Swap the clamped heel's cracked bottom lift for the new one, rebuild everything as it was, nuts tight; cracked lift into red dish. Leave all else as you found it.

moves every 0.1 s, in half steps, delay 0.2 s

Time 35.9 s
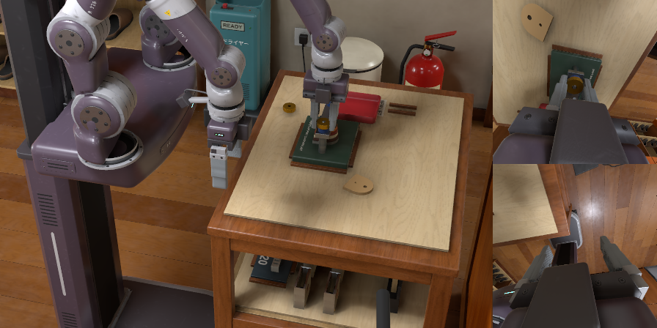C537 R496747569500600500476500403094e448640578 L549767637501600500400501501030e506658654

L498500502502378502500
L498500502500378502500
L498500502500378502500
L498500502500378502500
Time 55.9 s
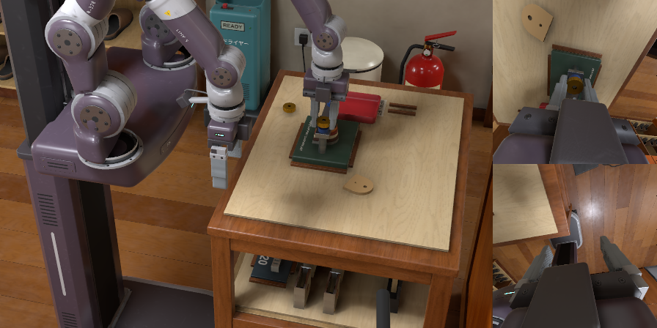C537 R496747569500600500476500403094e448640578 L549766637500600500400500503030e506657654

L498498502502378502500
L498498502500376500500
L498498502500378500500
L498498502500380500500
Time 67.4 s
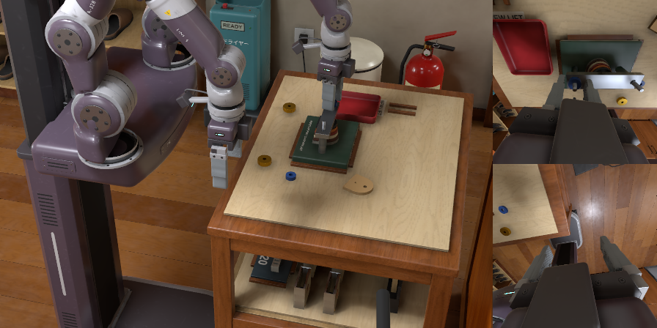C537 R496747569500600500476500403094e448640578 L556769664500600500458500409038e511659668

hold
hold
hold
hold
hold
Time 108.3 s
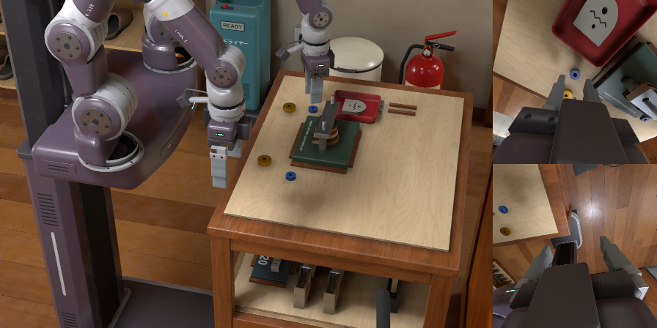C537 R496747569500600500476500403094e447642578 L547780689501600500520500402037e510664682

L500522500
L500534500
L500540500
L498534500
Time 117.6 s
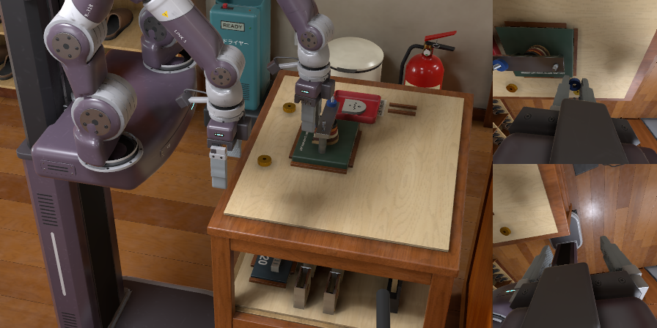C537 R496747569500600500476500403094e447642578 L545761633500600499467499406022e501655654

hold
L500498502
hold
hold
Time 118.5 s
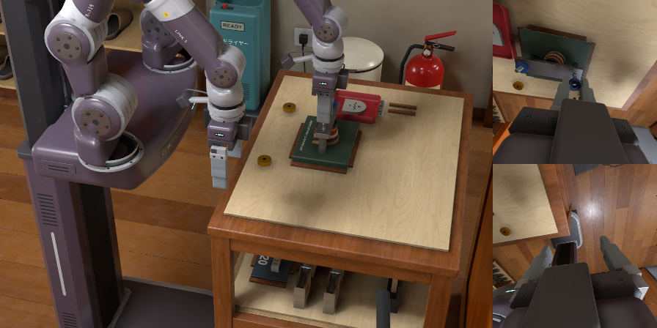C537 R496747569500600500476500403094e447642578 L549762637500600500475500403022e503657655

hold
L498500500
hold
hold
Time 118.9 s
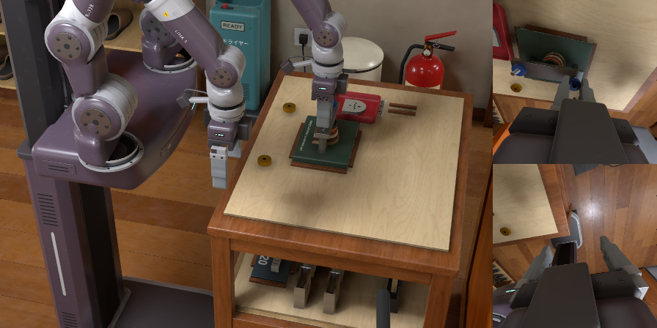C537 R496747569500600500476500403094e447642578 L549764637500600500475500403022e504658655

L500512502
L500524502
L500526502
L498520500
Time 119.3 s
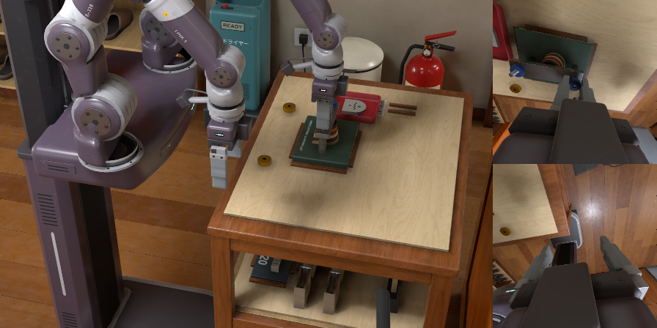C537 R496747569500600500476500403094e447642578 L549767637500600500475500403022e505659654

L498512500
hold
hold
hold
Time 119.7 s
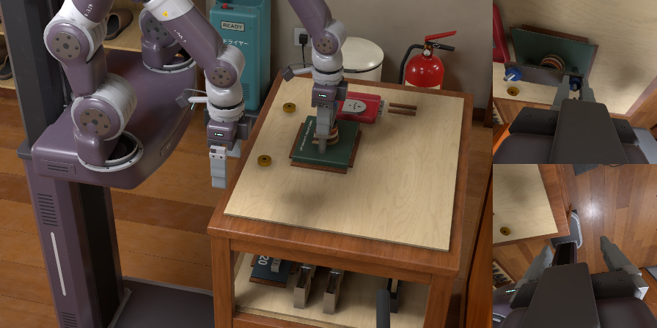C537 R496747569500600500476500403094e447642578 L550769637501600500475500403022e506660654

L498504502500500500516
L498500502
L500490500
L498478500
L494462499500496500500
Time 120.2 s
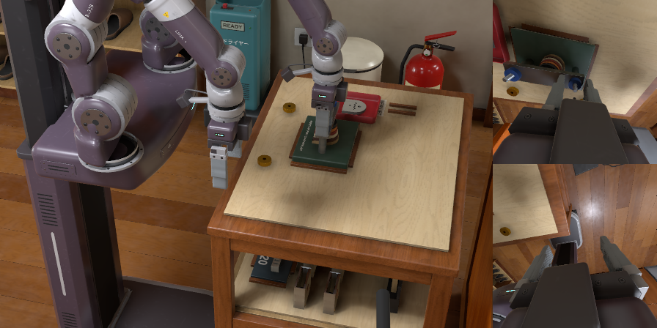C537 R496747569500600500476500403094e447642578 L550769637500600500475500403038e506660654

L490450498500490500500
L474462498500472500500
L452486494500448500508
L429520490500420502500
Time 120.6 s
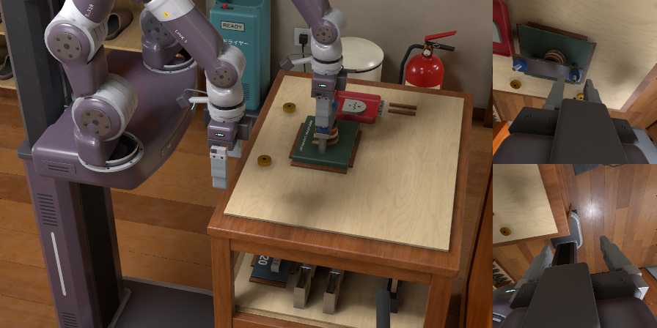C537 R496747569500600500476500403094e447642578 L547761637501600500485500401038e500655655

L413548488500398502500
L405564489500386500500
L405564489500388500500
L415556488500402500500
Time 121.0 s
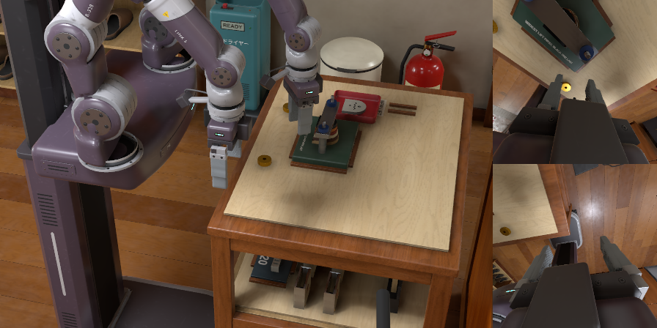C537 R496747569500600500476500403094e447642578 L530769634501600500551500414046e495655653

L435544491500424500500
L460530496500452502500
L480518499498476502500
hold
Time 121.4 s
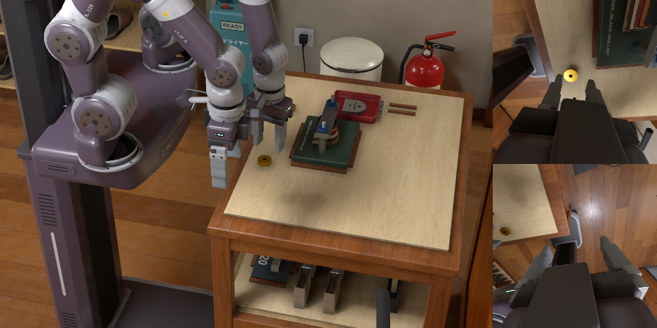C537 R496747569500600500476500403094e447642579 L516779632500600501590500455046e494658648

L498502500
L498500500500500500500
hold
hold
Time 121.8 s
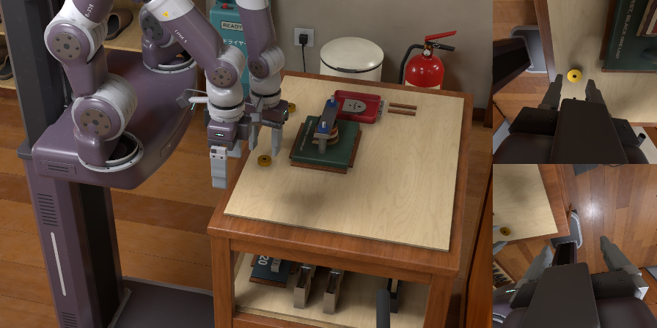C537 R496747569500600500476500403094e447642579 L515780632500600500591500459046e494659647

L500510502
L501522504
L501534504
L500540502
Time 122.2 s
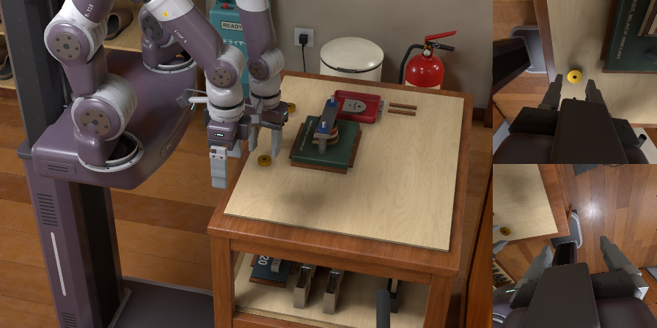C537 R496747569500600500476500403094e447642578 L516783632500600500591500459046e496660646

L498532500
L498520500
hold
L500502502
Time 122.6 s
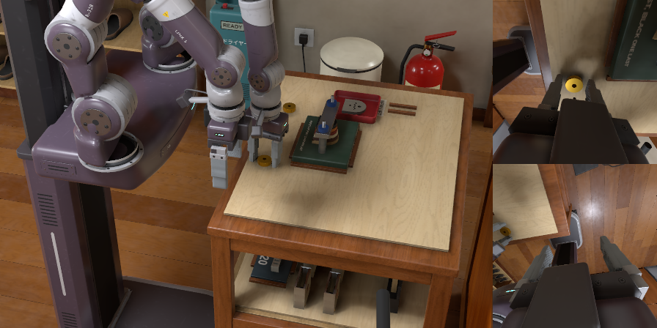C537 R496747569500600500476500403094e447642578 L516790633500600500591500459046e500666644

hold
L498500500500500500460
L498498500500500500460
L498498500500500500460
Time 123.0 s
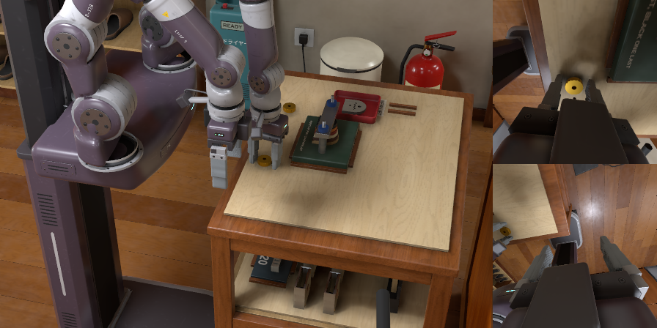C537 R496747569500600500476500403094e447642578 L516790633500600500591500459044e500666643

L500498502500500500490
L500498502500500500490
L500498502500500500490
L498498500
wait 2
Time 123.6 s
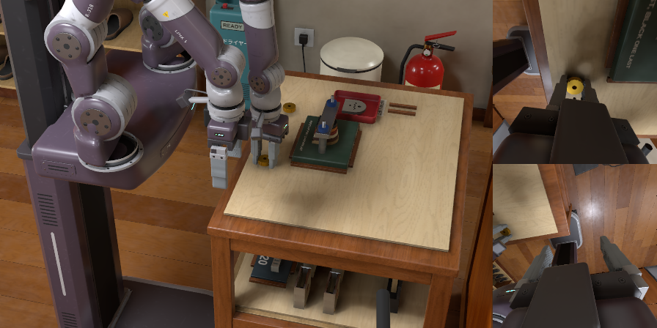C537 R496747569500600500476500403094e447642578 L516790633500600500591500459030e500666644

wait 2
L500486502
L500468502
L506444501500492500500
L516424503500478500500
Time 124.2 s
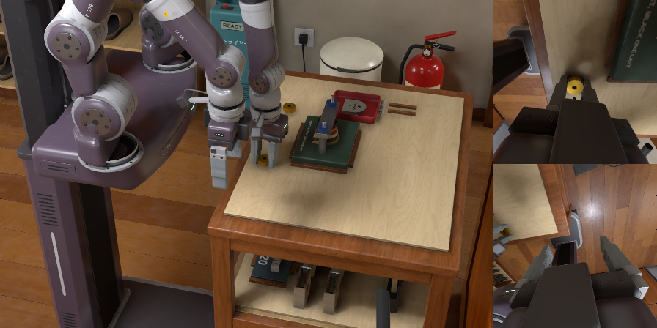C537 R496747569500600500476500403094e447642578 L516788633500600500591500459030e498663645

L541412507500448500500
L567412511500420500500
L583420511502402500500
L587438512502396500500
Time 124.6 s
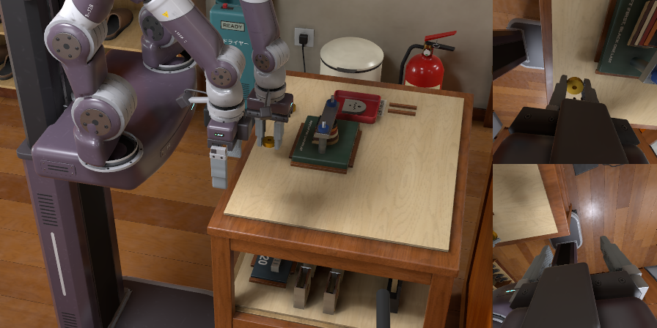C537 R496747569500600500476500403094e447642578 L522772633500600499599500484030e492653653

L589462512502394500500
L585482512500398500500
L571494510500416498500
L551498508502438498500
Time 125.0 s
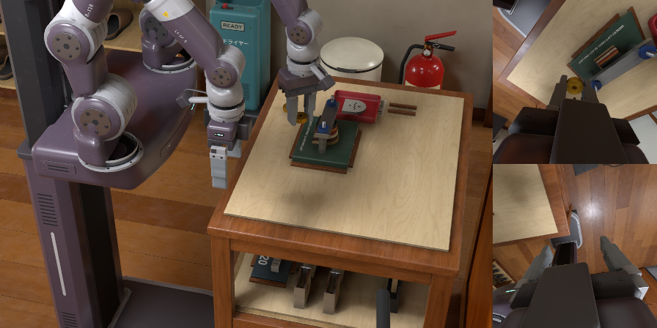C537 R496747569500600500476500403094e447642579 L540761636499600500583501555030e498654655

L527500506502466498500
L508500503500488498500
L500498500
hold
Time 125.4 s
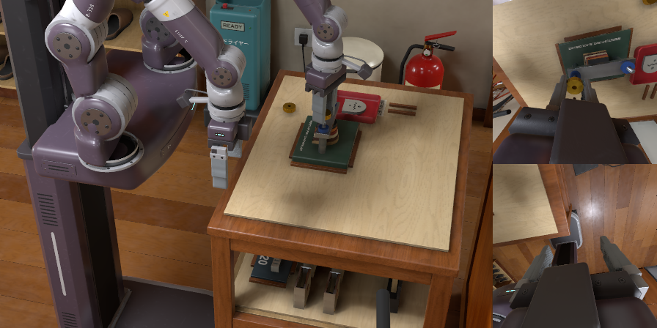C537 R496747569500600500476500403094e447642579 L549761638500600500557500582030e502656655

hold
L498506500
L498512500
L498514500
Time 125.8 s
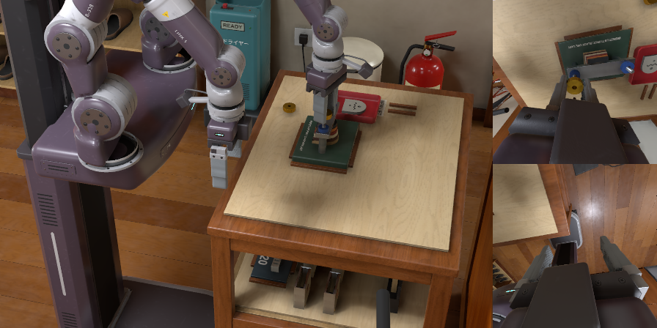C537 R496747569500600500476500403094e447642578 L549761637500600500557500582030e503656655

L498510500
L498504500
hold
hold
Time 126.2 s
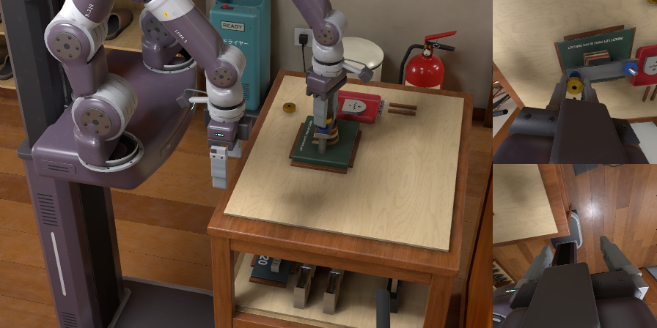C537 R496747569500600500476500403094e447642579 L549763637500600500557500582030e504657655

L498502502
L496500501
hold
L496500499
L498498498
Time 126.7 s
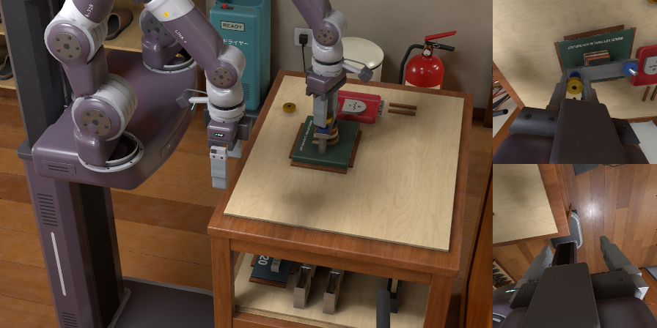C537 R496747569500600500476500403094e447642578 L549764637500600500557500582030e503657655

L500498498
L502498498
L504500499
L504500501
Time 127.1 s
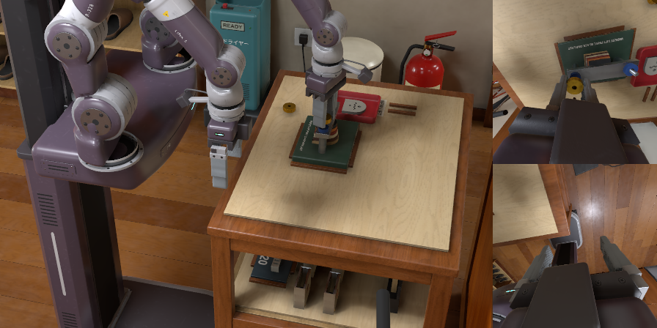C537 R496747569500600500476500403094e447642579 L549764637500600500557500582030e504657655

hold
L502498502
hold
L500500502
L498500502
